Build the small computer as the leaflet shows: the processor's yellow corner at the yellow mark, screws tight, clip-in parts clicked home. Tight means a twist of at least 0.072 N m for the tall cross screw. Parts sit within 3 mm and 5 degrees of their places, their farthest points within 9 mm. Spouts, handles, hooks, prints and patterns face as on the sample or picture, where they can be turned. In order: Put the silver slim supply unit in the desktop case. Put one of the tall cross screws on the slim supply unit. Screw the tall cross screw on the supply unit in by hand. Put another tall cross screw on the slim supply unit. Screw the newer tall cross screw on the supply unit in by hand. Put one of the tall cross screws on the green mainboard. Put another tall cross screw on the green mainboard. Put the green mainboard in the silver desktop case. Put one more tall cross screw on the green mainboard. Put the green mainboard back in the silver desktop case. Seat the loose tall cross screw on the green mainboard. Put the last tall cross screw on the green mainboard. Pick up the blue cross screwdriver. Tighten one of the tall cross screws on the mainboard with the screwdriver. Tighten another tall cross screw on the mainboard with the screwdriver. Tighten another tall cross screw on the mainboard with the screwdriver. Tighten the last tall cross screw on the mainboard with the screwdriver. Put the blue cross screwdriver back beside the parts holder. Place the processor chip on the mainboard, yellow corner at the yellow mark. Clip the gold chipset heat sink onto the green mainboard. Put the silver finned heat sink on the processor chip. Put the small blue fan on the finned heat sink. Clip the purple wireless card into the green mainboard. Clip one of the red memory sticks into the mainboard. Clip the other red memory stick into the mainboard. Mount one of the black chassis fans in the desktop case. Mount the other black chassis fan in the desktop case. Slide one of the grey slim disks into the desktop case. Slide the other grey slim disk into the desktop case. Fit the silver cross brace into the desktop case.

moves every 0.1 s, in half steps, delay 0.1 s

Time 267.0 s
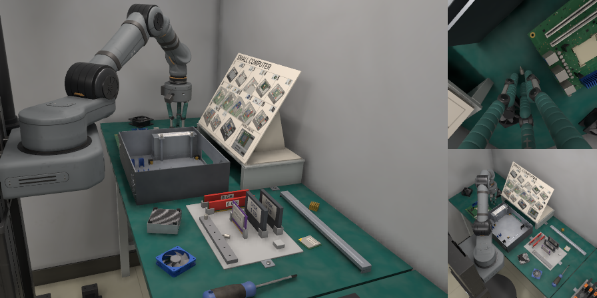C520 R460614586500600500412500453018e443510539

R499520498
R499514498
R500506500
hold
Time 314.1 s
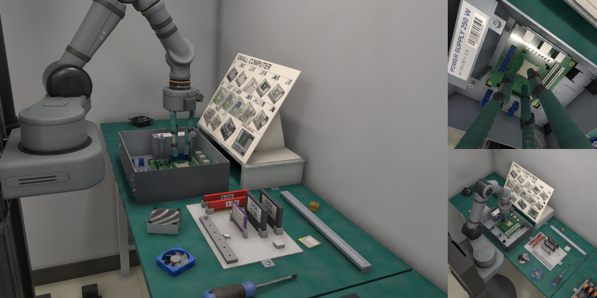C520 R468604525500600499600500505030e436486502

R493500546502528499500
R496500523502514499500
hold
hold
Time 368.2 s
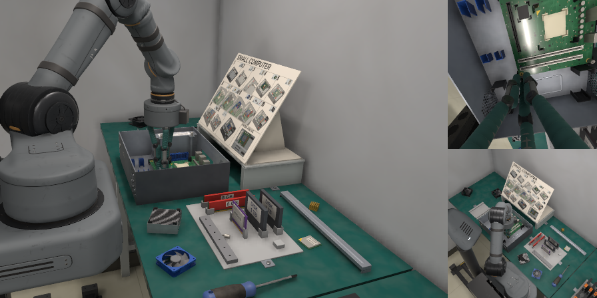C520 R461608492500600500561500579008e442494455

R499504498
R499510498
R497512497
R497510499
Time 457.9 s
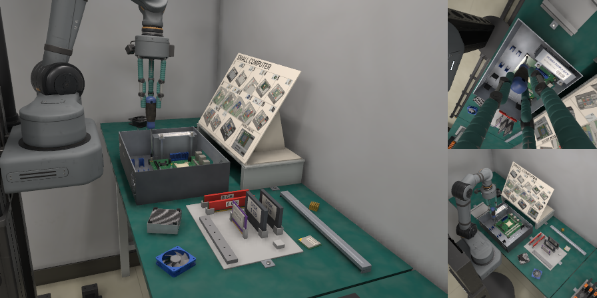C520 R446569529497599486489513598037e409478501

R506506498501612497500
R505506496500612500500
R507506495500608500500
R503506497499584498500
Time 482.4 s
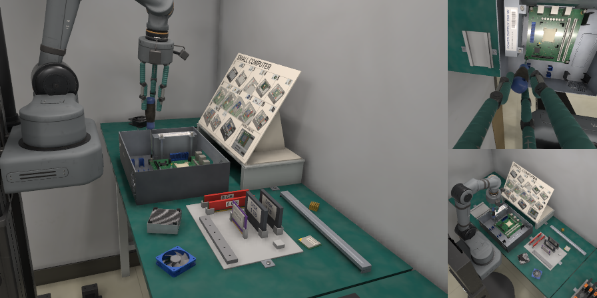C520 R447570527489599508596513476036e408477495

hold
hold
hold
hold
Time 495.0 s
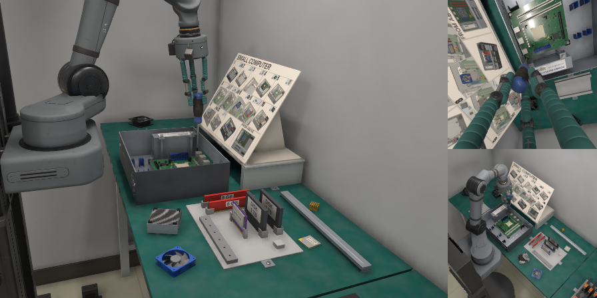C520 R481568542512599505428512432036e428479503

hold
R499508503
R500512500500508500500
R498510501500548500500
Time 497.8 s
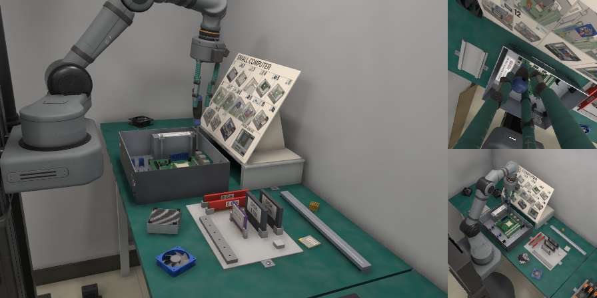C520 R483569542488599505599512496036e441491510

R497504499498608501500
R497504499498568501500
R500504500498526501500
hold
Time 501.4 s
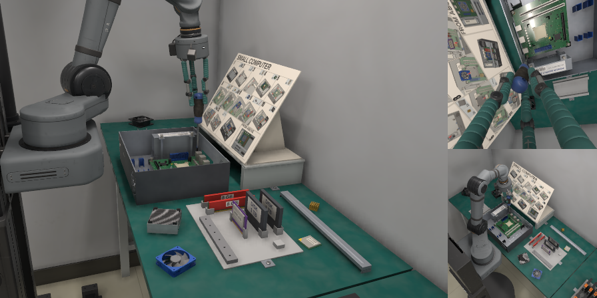C520 R481568542511599506432512428036e429478502

hold
hold
R502500499
R503502497
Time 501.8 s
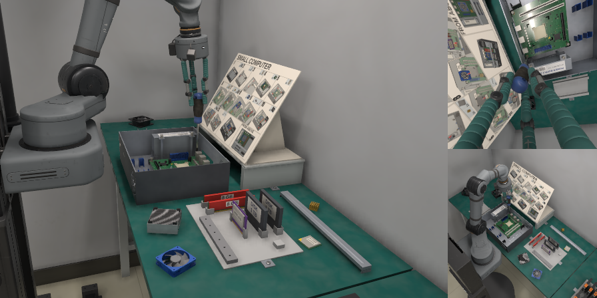C520 R481568542512599506431512428036e428479502

R503508497
R500512500500508500500
R499510503500548500500
R499504503498590501500
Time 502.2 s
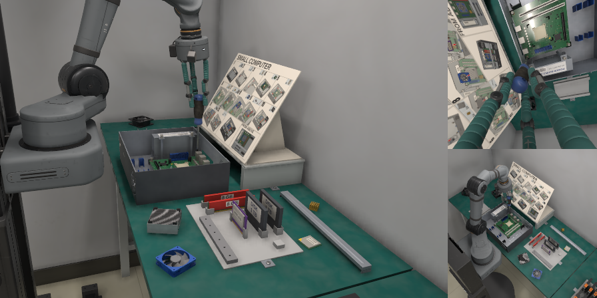C520 R481569542511599506430512430036e429479503

R499504503498612501500
R501504502500616500500
R501504502500618500500
R503504501500618500500
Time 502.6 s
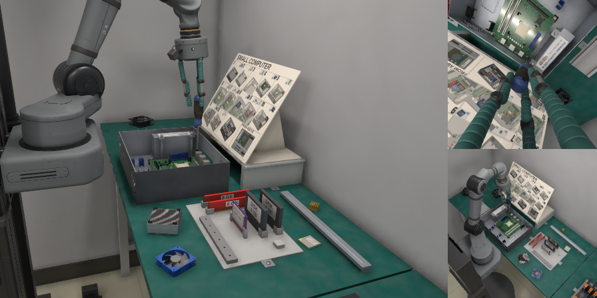C520 R481569543513599496401512496035e429481508

R503504501500618500500
R503504501500616500500
R504506500500616500500e529526523
R504506500501618502500
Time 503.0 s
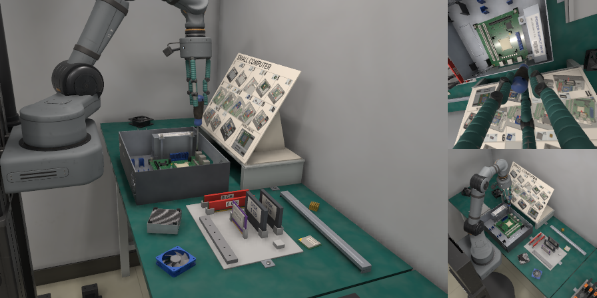C520 R481569543506599488432513572035e435485513

R504506499500618500500
R504506499500618500500
R503506497500618500500
R503504497500616500500
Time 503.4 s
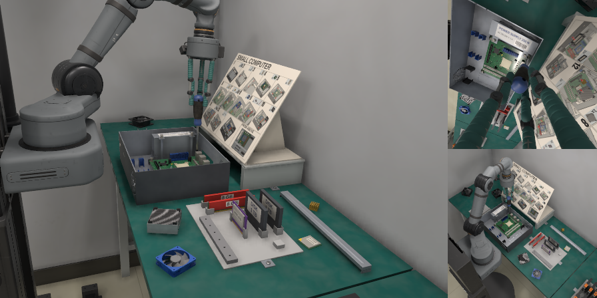C520 R482569543495599488510513599035e441490516

R503504497500616500500e504512490
R503504497500618500500
R503504497499618498500
R503504497497618499500
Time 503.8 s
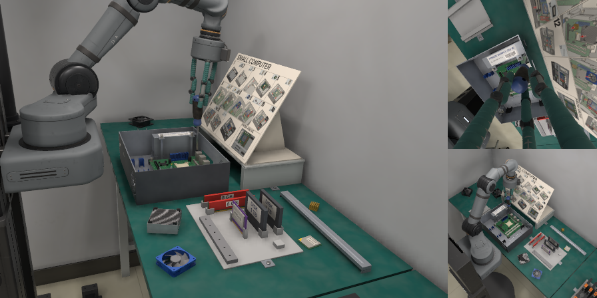C520 R483569543487599497581512557035e443492513

R502504495498616501500
R500504496498616501500
R499504496497618499500e465504484
R499504496497610499500
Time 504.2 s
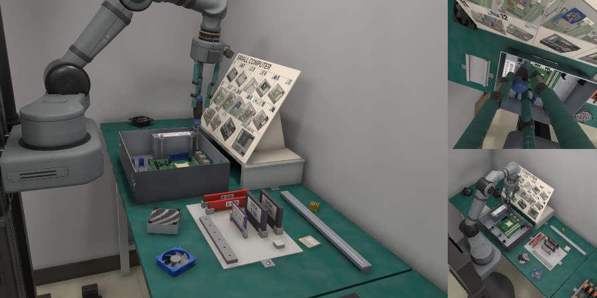C520 R483569542489599508596513476035e440491509

R499504496498568501500
R502504499498526501500
hold
R502504499
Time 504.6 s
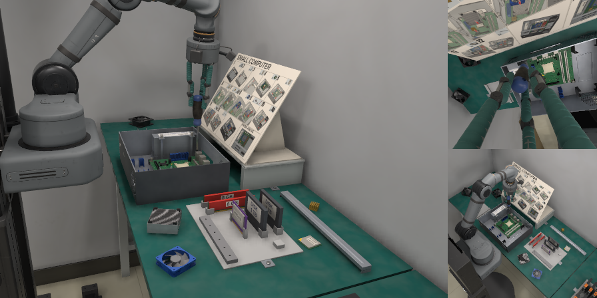C520 R482569542494599512571513430035e435491507

hold
hold
R502496499
R500490500497490499500
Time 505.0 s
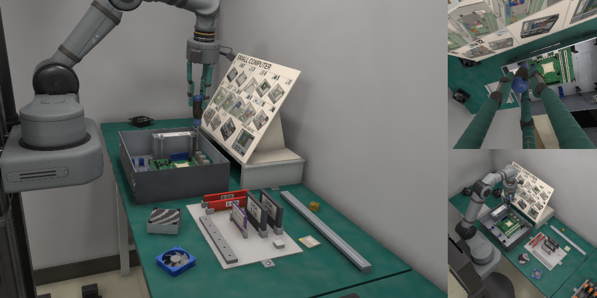C520 R482569542494599512570513430035e435491507

R500490500499452498500
R501494502500410500500
R503500503500388500500
R502502506500384500500
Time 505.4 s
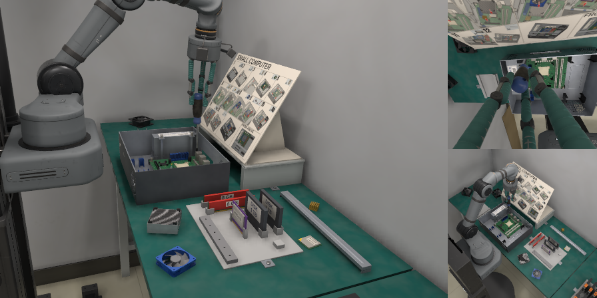C520 R482568542491599509590512458035e438491508

R500500504500384500500
R498498505500384500500
R500500504502386499500
R499502503502384499500e500502515
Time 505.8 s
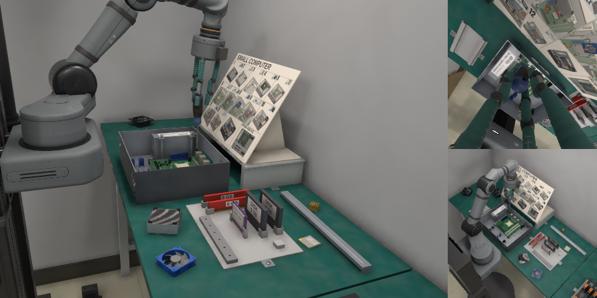C520 R483568543487599498591512540035e443491513

R496500501500384500500
R495498504500384500500
R497500503500386500500
R498500501500384500500
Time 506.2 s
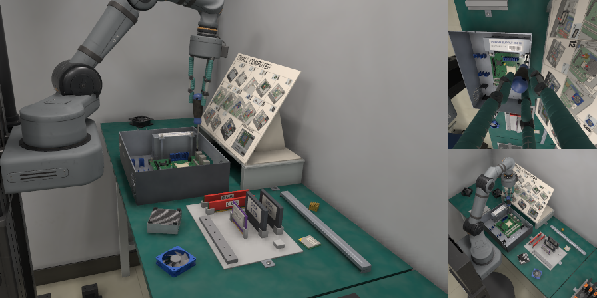C520 R482568543493599489529512595035e442490515

R496498500500384500500
R496498500500384500500
R495500498500386500500
R497500497500386500500e467482481
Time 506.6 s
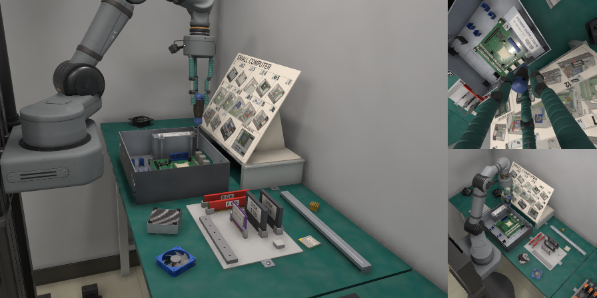C520 R482568543503599487447512584035e437486514

R499498496500386500500
R497498497499384498500
R499498496499384498500
R500498496500386500500
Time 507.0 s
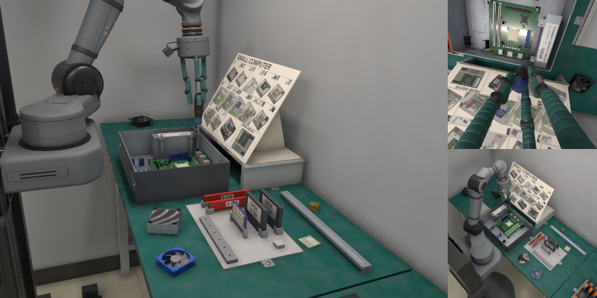C520 R481568543512599494402513515035e430482509

R500498496498386501500
R503500497498392501500
R502500499500432500500
R502500499500474500500
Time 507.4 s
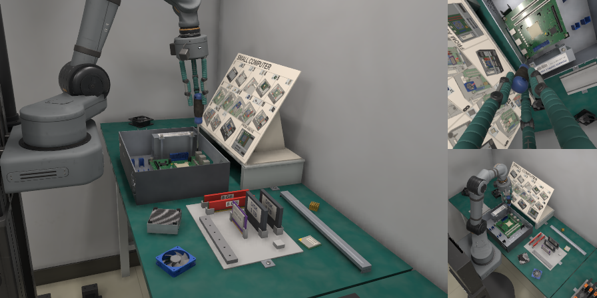C520 R481568542512599504423512438035e429478503

hold
hold
hold
R498498501
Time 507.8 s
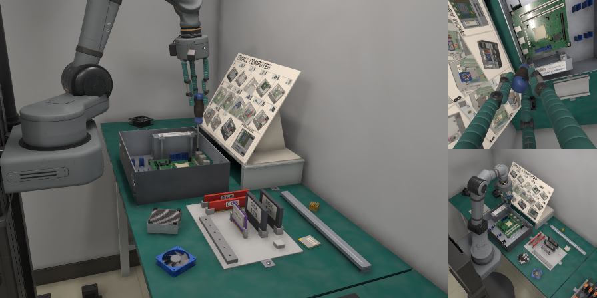C520 R481568542512599505430512429035e430478502

R496500501
R496506501
R498512501500508500500
R501508502500548500500e494508517
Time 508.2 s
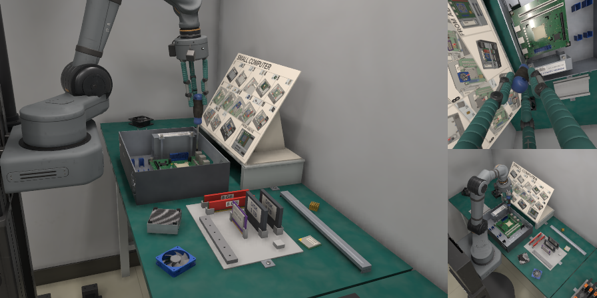C520 R481569542512599505430512430035e429478502

R499504503500590500500e493512526
R499502503500610500500
R499502503500614500500
R503502501501616502500
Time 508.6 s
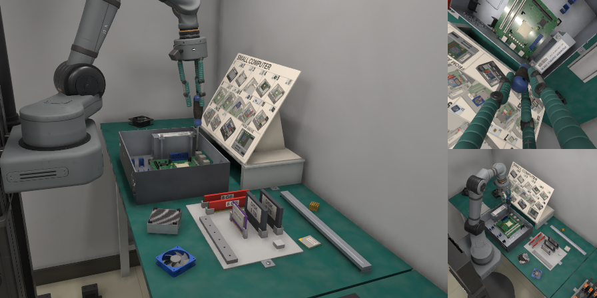C520 R480569543513599497402512486035e429480507

R503502501500616500500
R503504501500616500500
R502504499500614500500
R504504499500614500500e525524520
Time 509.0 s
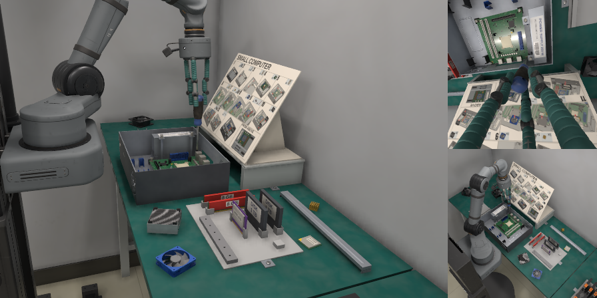C520 R481569544507599489425512565035e433484512

R504504499500616500500
R502504499500616500500
R504504499501614502500
R503504497501614502500
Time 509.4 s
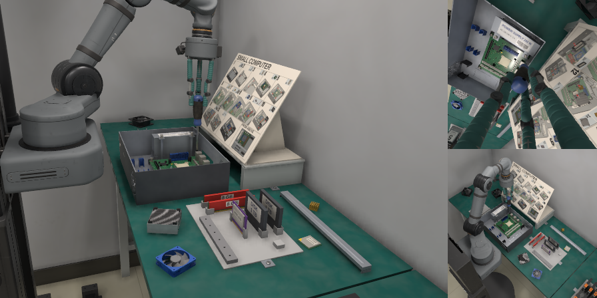C520 R482569544497599488500512599035e439488515

R503504497501616502500
R501504497498616501500e508514493
R501504497498614501500
R501502497498614501500
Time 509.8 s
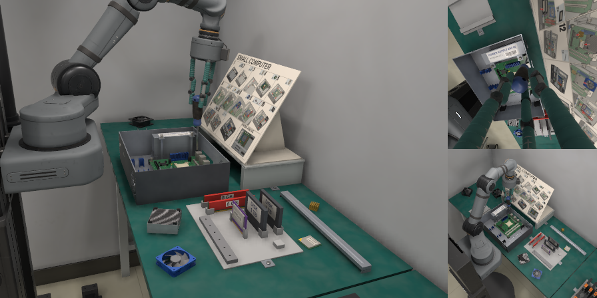C520 R482569543488599495574512566035e443491514

R500502496500616500500
R500502496500614500500
R500502496498614501500
R499502496498614501500e470502484
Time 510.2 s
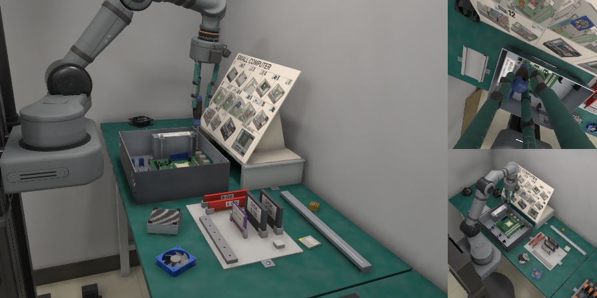C520 R482569542489599506599512488035e441491510

R499502496498608501500
R499502498498568501500
R500502500498524501500
hold
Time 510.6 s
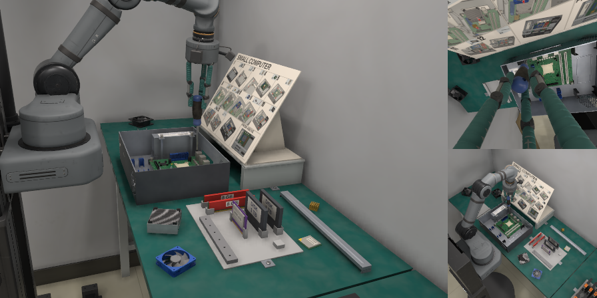C520 R482569542495599512573512433035e435490507

R500502500498500501500
hold
hold
R500494500
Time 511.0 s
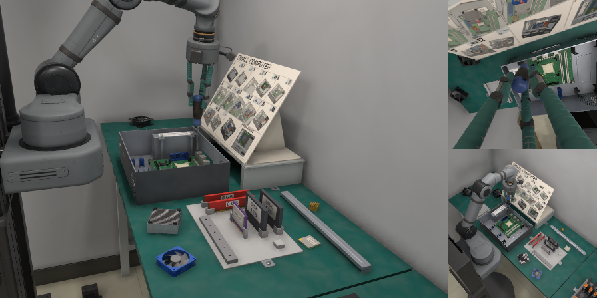C520 R482569542494599512572512432035e435490507

R500488500498492501500
R501488502498452501500
R503494503500408500500
R503500503500388500500
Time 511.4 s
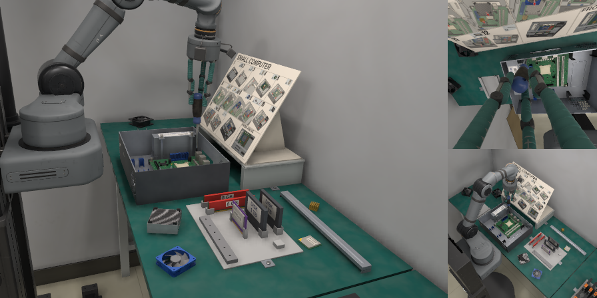C520 R482567542492599509586512451035e436490508

R501502504500386500500
R500500504500384500500
R498500505500384500500
R500500504502384499500e505504517
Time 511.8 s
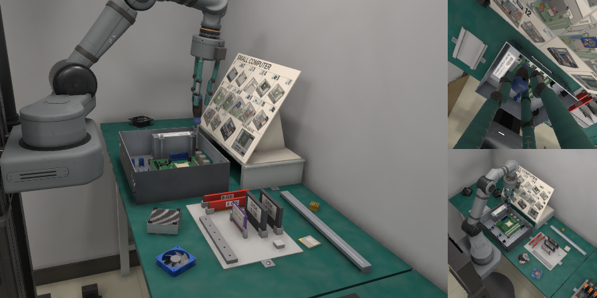C520 R483568543487599499594512533035e442490512

R497500503502384499500
R494498502500384500500
R496500501500384500500
R499500503500386500500
